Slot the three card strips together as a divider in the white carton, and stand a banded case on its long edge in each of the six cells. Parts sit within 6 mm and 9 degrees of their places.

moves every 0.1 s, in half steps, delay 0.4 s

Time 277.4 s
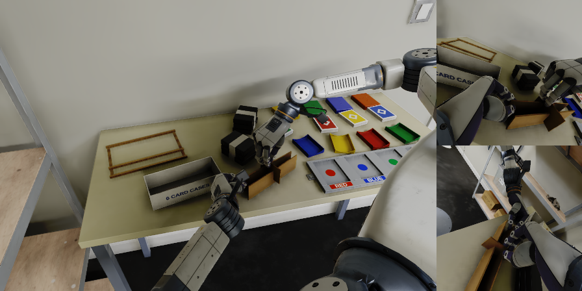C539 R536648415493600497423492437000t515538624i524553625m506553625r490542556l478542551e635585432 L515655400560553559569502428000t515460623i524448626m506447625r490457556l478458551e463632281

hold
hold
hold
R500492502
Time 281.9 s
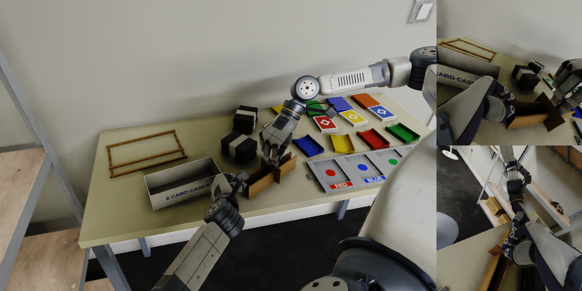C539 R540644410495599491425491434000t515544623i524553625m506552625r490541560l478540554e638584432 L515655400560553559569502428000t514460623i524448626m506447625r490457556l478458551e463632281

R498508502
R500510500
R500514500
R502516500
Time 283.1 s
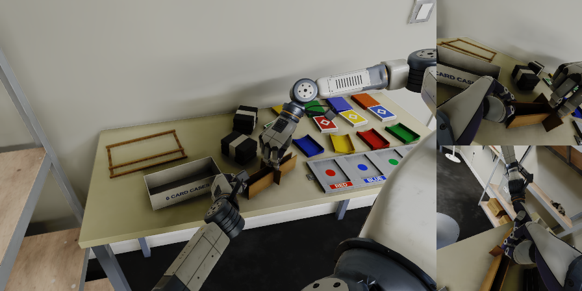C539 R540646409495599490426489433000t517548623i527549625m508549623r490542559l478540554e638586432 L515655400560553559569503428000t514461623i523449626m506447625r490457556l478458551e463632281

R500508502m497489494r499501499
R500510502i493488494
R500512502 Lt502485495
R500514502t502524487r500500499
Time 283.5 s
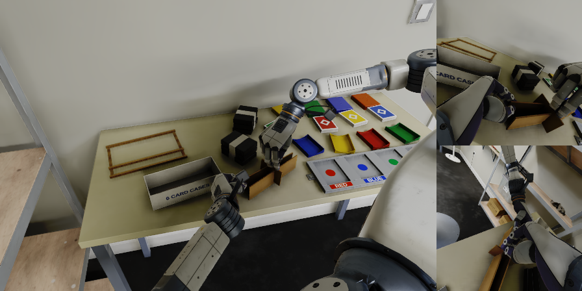C539 R540646410495599490426490433000t517548623i527549625m508549623r490543557l478542551e638586432 L515655400560553559569503428000t514461623i523449626m506447625r490457556l478458551e463632281

R499516504i495487494
R499518504
R499520504
R501522504
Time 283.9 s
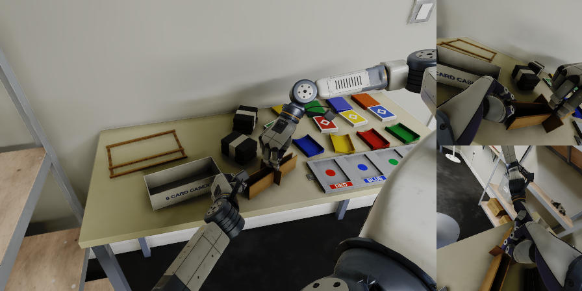C539 R540647409495599490426489433000t516551622i524550625m506548622r490543556l478542551e638586432 L515655400560553559569503428000t514461624i523449626m506447625r490457556l478458551e463632281

Ri494488494
hold
hold
R501504504t503522487i496486493
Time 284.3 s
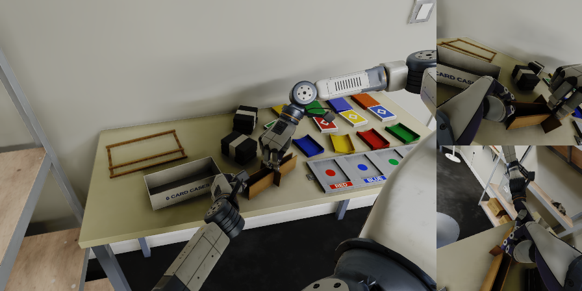C539 R540648409495599490426489433000t516552622i526549625m506548622r490543556l478542551e638587432 L515655400560553559569503428000t514461624i523449626m506447625r490457556l478458551e464632281

R501498504
R496494507t503519489i497487494m500492497r500501499l500500499
R492492511t503521488i498484493m500491496
R489494514i497482492
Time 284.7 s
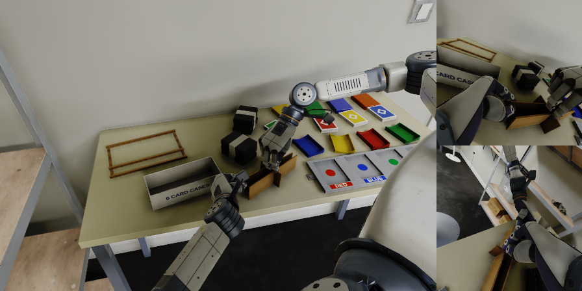C539 R540649409495599490427490433000t516552621i523550625m506548622r490543556l478542551e638587432 L515655400560553559569503428000t514461624i523449626m506447625r490457556l478458551e463632281

R489500516t502522487m499491495l501500500e487496504
R491506513t503516490i495491495e491498502
R494510507t504509495i496495497m501498499r500500501e496500501
R500512502t503508495e500504500
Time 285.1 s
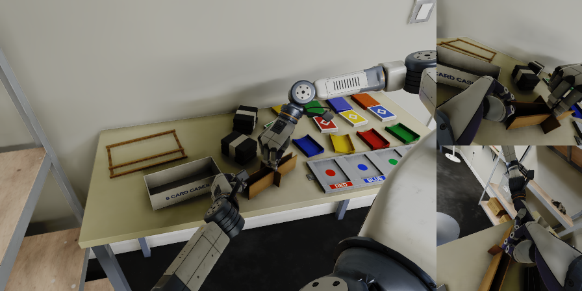C539 R539648411496599490426490433000t515557619i525546624m504544621r490544555l478542550e637587432 L515655400560553559569502428000t514461624i523449626m506447625r490457556l478458551e463632281

R500512500i497493497e500504500
R500508500t503501500i499496498m501501501r500501498l500501499e500504500
Rt502494504i501500499m501505503l500501498
R500504500t500486507i502504500m501508504
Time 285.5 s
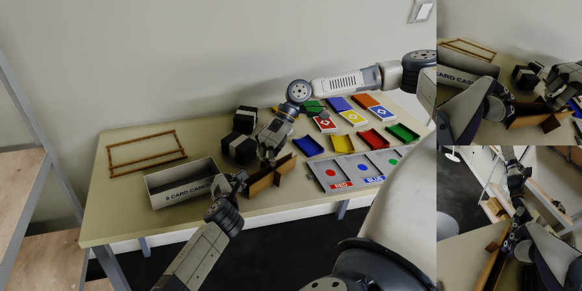C539 R538649413496599490426490433000t513564615i522545622m504541619r490544556l478542550e635587432 L515655400560553559569502428000t514461624i523449626m506447625r490457556l478458551e463632281

Rt498483509i502505501m500510505r499500500l500500501
Ri502505501r500499502l501498503
Rt497483508r500498504l501498504
Rt497480505i502503500r500498505l501498505
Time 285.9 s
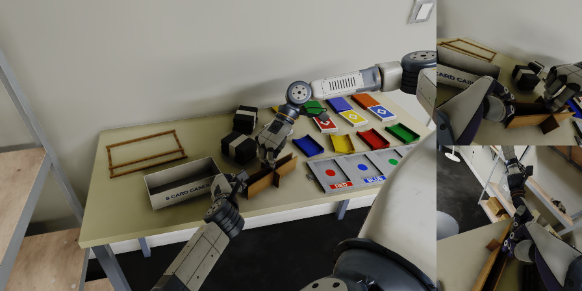C539 R538650413495599490426490433000t516563616i523546622m505542619r490544554l478543549e635587432 L515655400560553559569502428000t514461624i524449626m506447625r490457556l478458551e463632281

Rt496481506i502503500r500498505l501499505
Rm499508504r500499504
Rt497486505i502502500
R500496500t497488506m499508504r499500500
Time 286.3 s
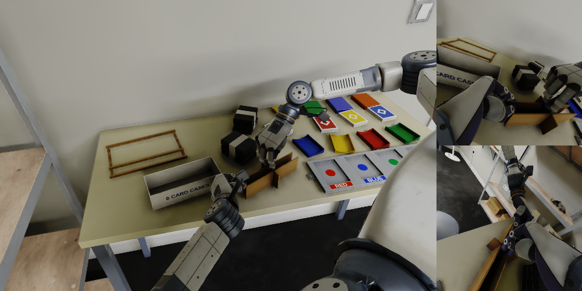C539 R538649413495599490426490433000t516563619i525548622m505544620r490542558l478541553e635587432 L515655400560553559569502428000t514461624i524448626m506447625r490457556l478458551e463632281

R500486500t498498502i500497500m499503502r500500499l500500499
R500476500500504500500t500510495i497492498m499497499r500500498l500500498
R498470500500508500500t501514491i496490498m500493497r500501497
R500478500500508500500t501507495i497495499m501497499l500501498
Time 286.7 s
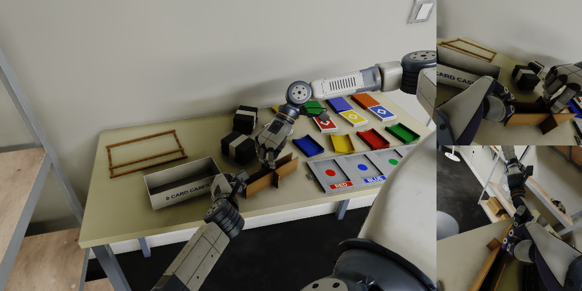C539 R538649413495599490426490433000t516557620i526549621m504545620r490541562l479540556e635587432 L515655400560553559569502428000t514461624i524448626m506447625r490457556l478458551e463632281

Rt500493502i499501501m501503502
Rt499506495i496493497m499497498r500501498l500501498
Rt502511492i496491496m499494497
Rt502511493m499495497r500501498l500500498
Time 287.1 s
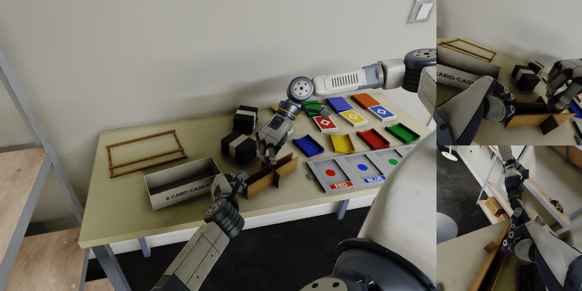C539 R538645413495599490424490436000t518562618i525546622m506543620r490542559l478540554e637585432 L515655400560553559569502428000t514461624i524448626m506447625r490457556l478458551e463632281

R498500500500506500500t501507496i497494497m500497498r500500499l500500499 Lt501492497i499505498m500504498
R496500499500520500500t496494503i499501498m499505501r500499502l501499502 Lt500499500i500501500m500501500
R494502499502534498500t495479508i501511500m499515504r500499503l501497504e517482497 Lt500502500i500498500m500498500
R495502497502540498500t495474509i502513500m499517504r500498507l501499504 Lt500504500i500494501m500496500
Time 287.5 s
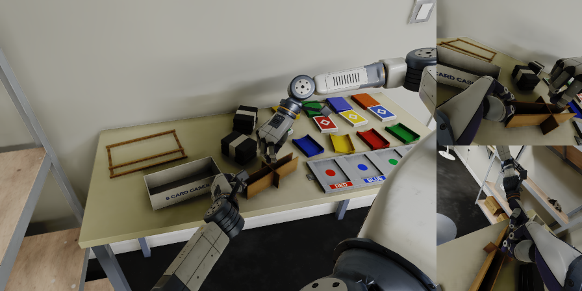C539 R538645413495599490424490436000t519562617i525545622m506541619r490543557l478541552e637585432 L515655400560553559569502428000t514461624i524448626m506447625r490457556l478458551e463632281

R496502497502542500500t496474510i503515502m499518505r500500504l500499503 L498500498
R496500497500542500500i503511502m499515505r500500504 L493498494i500498500
R494500499500542500500t496477508r500500502l500500502 L486498491t500499500i500498499m500498500r500502504l501501504
R494500499500542498500t497483504r500500502 L480498488t500499500l500501503
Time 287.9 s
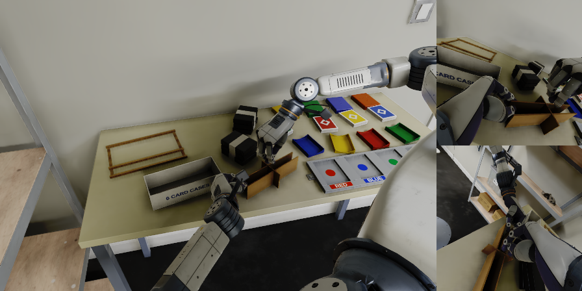C539 R537645413494600492413491451000t516559618i525550621m505548619r490541561l479539555e639583432 L515656400560553559569502428002t515463624i524446626m506445625r490457556l478458551e463632281

R495502497502542498500t499491501i500501501l501500502 L475496483r500502507l501502506
R495500495502542498500t500495500i499500501m501500501r500499501e500484500 L470490478t500501501r500500504l500501503
R495500495502542500500t501496500i498500502r500499501 L459480469r500500504
R495500497500542500500t501499499i498500501l500500501 L450464455r500500502l500500502e468442449
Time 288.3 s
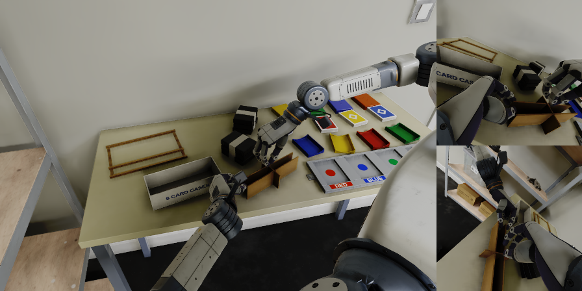C539 R536645413493600494403492476009t513538626i528560622m504562624r490541565l478539558e642580431 L512655399560553559569502428007t514464624i524442626m506442625r490458559l478459553e462631279

R494502499500542500500t501500499i498500501m501499500 L440450443r500500502
R494502499500542498500t501500499 L434442434500502500500r500500502
R494500499502542498500 L427446436500506500500l501500502
R495500497502542498500 L414456442500510500500r500501501
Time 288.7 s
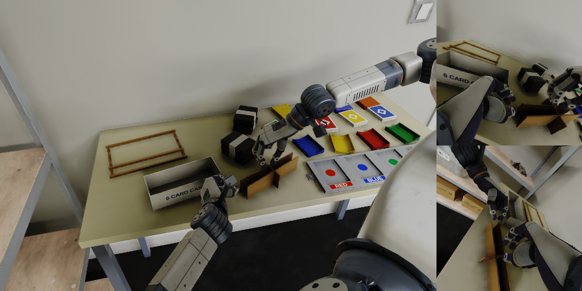C539 R535645412492600498400492503014t513533626i526561624m505562625r490540566l479539559e641579431 L505652393560553559569502428009t514465625i524441626m506441625r490459564l478461557e458625271

R494500499502538500500t501500500i499499501m501499501 L415472456500512500500
R496502499500528500500 L430486472500510500500
R496502499500518500500t501501499e483498505 L454496487500508500500e496460491
R498502500500514500500 L467500493500506500500e489444502
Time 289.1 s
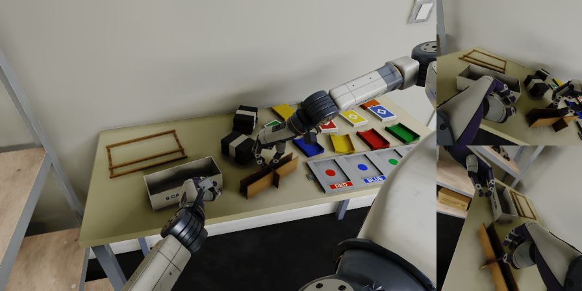C539 R534645412493600501405493530013t514533625i525561625m506561625r490540566l479539559e638581432 L492642381562554557567503425009t514465625i524441626m506441625r490459566l479461559e453608257

R498500500500512500500 L469500494500506498500e487430516
R498500498500512500500 L467498493500508500500
R498500500500512500500 L465500493
R498500500500516498500 L453500490500508500500
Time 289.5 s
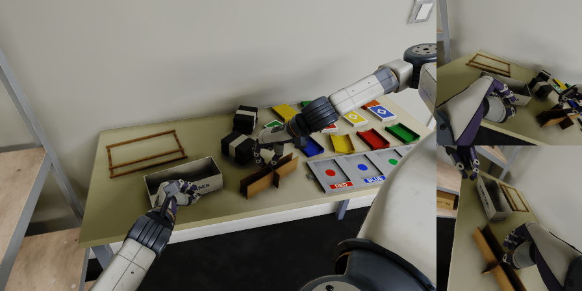C539 R534645412492600502411492544011t515534624i524560626m506560626r490540566l479539559e635582433 L481640377565553554562503422009t514465625i524441626m506441625r490460566l479461560e451596253

R498500500500520498500 L442502486498510500500
R496500499502522500500 L432498484498512502500e501416545
R496502499502526500500 L430500484498512502500e502464521
R495502497502532500500 L422502480500514500500e500492512
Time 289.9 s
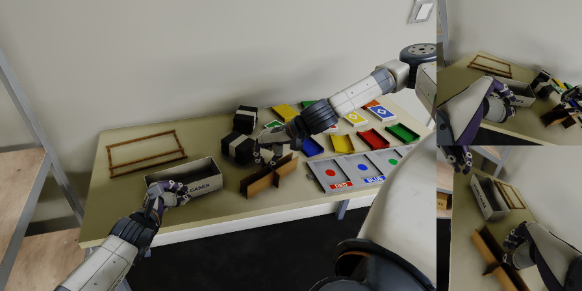C539 R533645412493600503415492552011t515534624i524560626m506560626r490540566l479539559e632583433 L474640376568553551559503419009t514465625i524441626m506441625r490460566l479461560e449579259

R495500495500538498500 L420502480500516500500e497504514
R493500496500538498500 L434502485498512500500e497504514
R494502501500534498500 L459502492498508500500
R496502499502524498500
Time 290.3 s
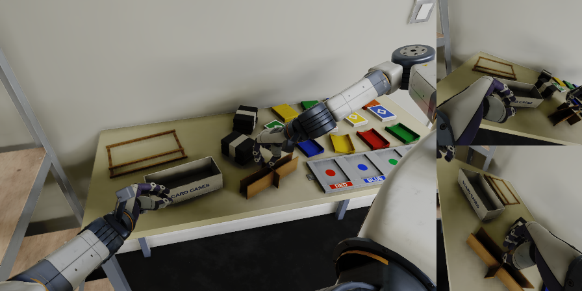C539 R533645411493600505425492565011t515534624i524560626m506560626r490540566l479539559e626584434 L461639372571553546552503415009t514465625i524441626m506441625r490460566l479461560e449568265

R498500500502514500500
R500500500500506500500
L500500500
hold
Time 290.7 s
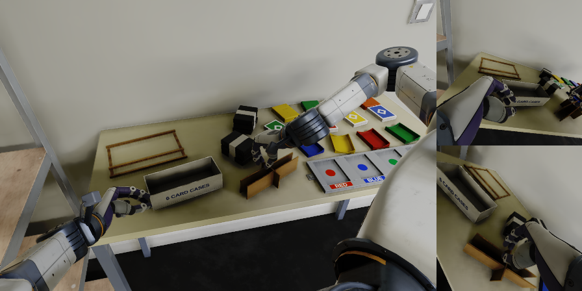C539 R532646411495600506441492580011t515534624i524560626m506560626r490540566l479539559e617585434 L451640370574553540547502412009t514465625i524441626m506441625r490460566l479461560e449569267

hold
R500508500502500500500
R500516498504502501500
R500524498
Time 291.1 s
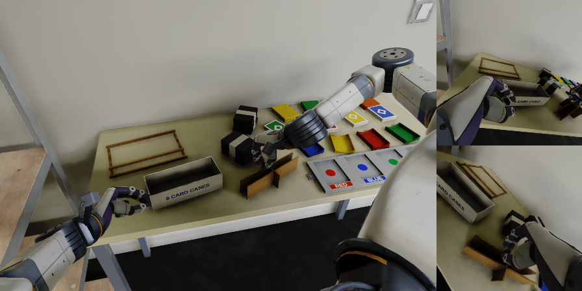C539 R532646411496600506443492582011t515534624i524560626m506560626r490540566l479539559e616586434 L452640370574553541547502412009t514465625i524441626m506441625r490460566l479461560e449569267

R500524500
R500522500502500502500
R500516500
R500508500
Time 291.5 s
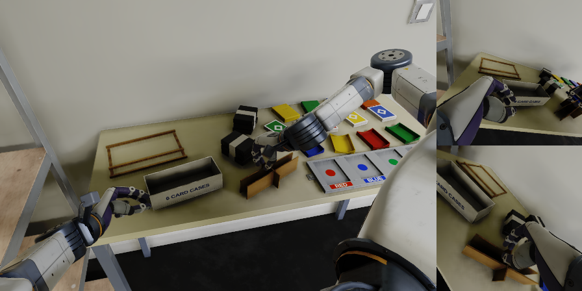C539 R532648411495600508444491582011t515534624i524560626m506560626r490540566l479539559e615587434 L452640370574553541547502412009t514465625i524441626m506441625r490460566l479461560e449569267

hold
hold
R502502500498500500500t500504501i500494500m500494500
hold
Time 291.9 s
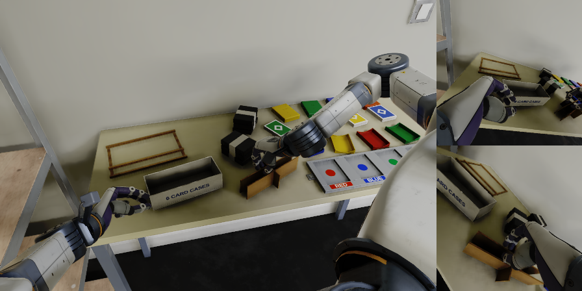C539 R532651411494599509444490582011t515534624i524560626m506560626r490540566l479539559e615589434 L452640370574553541547502412009t514465625i524441626m506441625r490460566l479461560e449569267

Rt500504500i500493499m500494499
Rt500506499i500494499m500494499
Rt500505498i499497499m500498499
Rt501513496i498495498m499495498r500500498l500500498
Rt502520492i497492496m499492495r500500497l501500497
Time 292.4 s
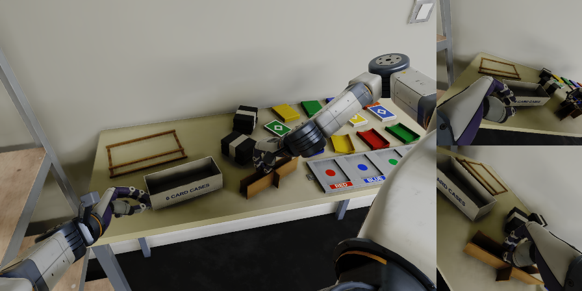C539 R532652411494600508444490582002t515537625i524554626m507555626r490540566l479539559e616590434 L452640370574553541547502412009t514465625i524441626m506441625r490460566l479461560e449569267

Rt503520492i498491496m499491495
Rr500500497l501501497
Rm499491495r500500497
Rl500500498
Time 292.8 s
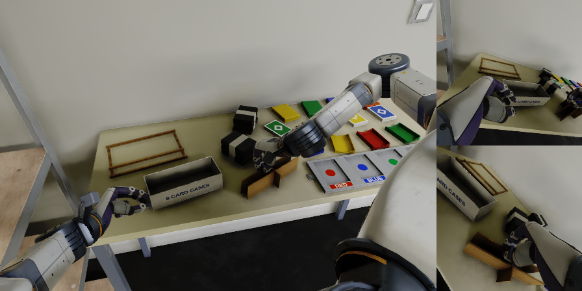C539 R532652411494600508444490582000t515540624i523553625m506553625r490540564l479539558e616590434 L452640370574553541547502412009t514465625i524441626m506441625r490460566l479461560e449569267

R500498500r500500497l500500498
R500494500
R500492500r500501497l500501498
R500490500
R500490500e500484502
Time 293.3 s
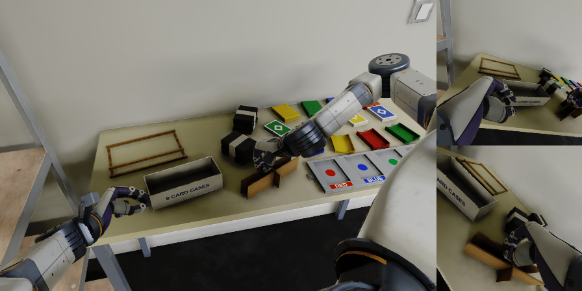C539 R532651411494600508444490582000t515540624i524552625m506553625r490540560l479540554e615590434 L452640370574553541547502412009t514465625i524441626m506441625r490460566l479461560e449569267

R500490500r500501499l500501499e500484502
R500492500e498492500
hold
Ri497491496r499501499l500501499
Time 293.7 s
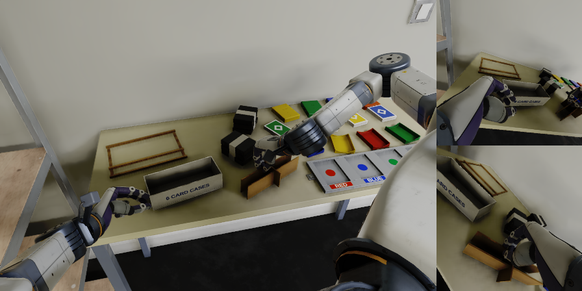C539 R532650411494600508444490582000t515540624i524552625m506553625r490541558l478541552e616588434 L452640370574553541547502412009t514465625i524441626m506441625r490460566l479461560e449569267

hold
hold
hold
hold
